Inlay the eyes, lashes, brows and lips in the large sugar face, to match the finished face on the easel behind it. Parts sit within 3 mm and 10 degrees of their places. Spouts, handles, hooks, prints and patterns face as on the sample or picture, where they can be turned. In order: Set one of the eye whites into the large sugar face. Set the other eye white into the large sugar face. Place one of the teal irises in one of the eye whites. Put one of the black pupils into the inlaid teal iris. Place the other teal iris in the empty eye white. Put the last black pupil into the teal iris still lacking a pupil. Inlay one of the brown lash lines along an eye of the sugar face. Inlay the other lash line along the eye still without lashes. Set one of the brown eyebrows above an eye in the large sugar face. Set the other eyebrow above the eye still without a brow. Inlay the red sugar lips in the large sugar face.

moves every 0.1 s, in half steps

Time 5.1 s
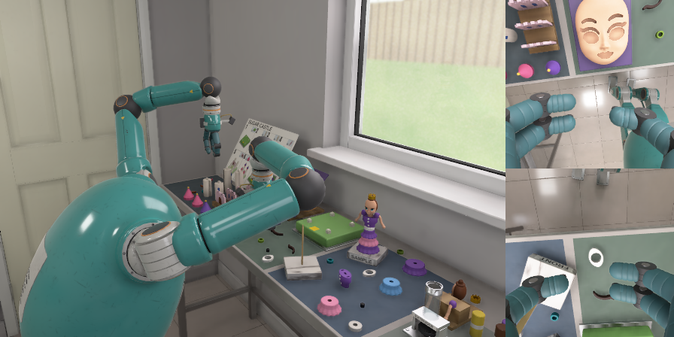C517 R504638551500600500449500586040t500469632i512526630m488526630e526584479 L463603623501600500534500406031t500527629i512479631m488479631e390563628

R507530511500494500500t500503499i500499500m500499500 Lt500496500
R507528511500494500500t500505496 Lt500495499i500502499m500502499
R507526511502492501500t500506497 Lt500500499i500501500m500501500
R507526511502494501500 Lt500498499i500502499m500502499
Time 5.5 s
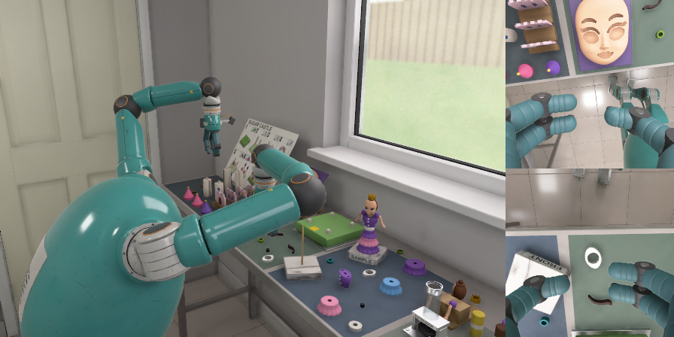C517 R506644553500600500445500584036t500473629i512526631m488526631e527588481 L463604623501600500534500406026t500523629i512480630m488480630e390563628

R507526511500494500500 Lt500499500i500499500m500499500
R507526511500494500500 Lt500499501
R507526511500494500500
R505524509500494500500
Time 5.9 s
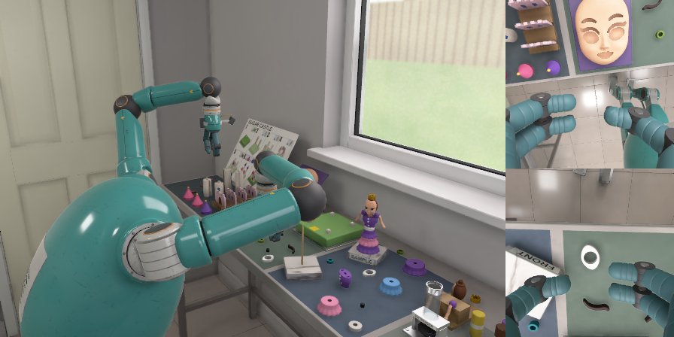C517 R507650556500600500442500581035t500473629i512526631m488526631e528591483 L463604623501600500534500406026t500522629i512479630m488479630e390563628

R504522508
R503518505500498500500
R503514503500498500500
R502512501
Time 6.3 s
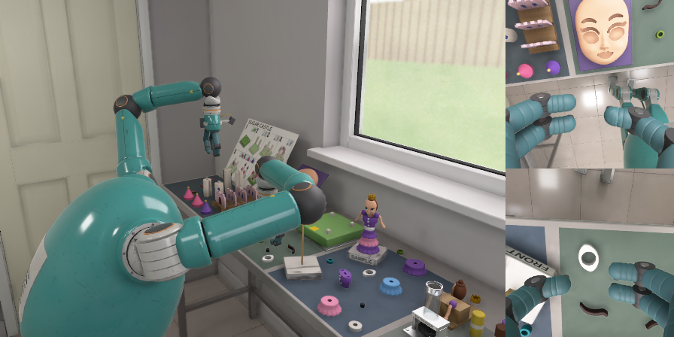C517 R508653557500600500440500580035t500473629i512526631m488526631e528594484 L463604623501600500534500406026t500522629i512479630m488479630e390563628

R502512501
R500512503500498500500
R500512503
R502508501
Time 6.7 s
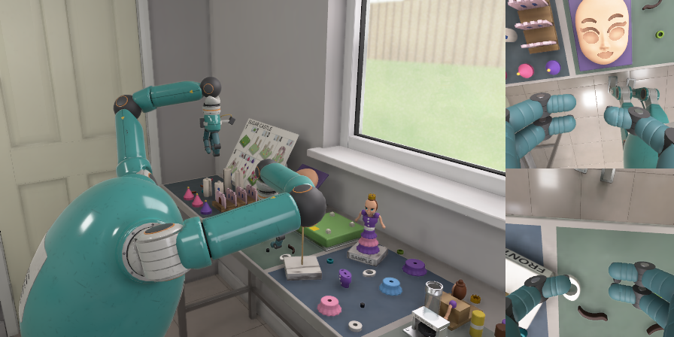C517 R508656557500600500439500579035t500473629i512526631m488526631e528596484 L463604623501600500534500406026t500522629i512479630m488479630e390563628

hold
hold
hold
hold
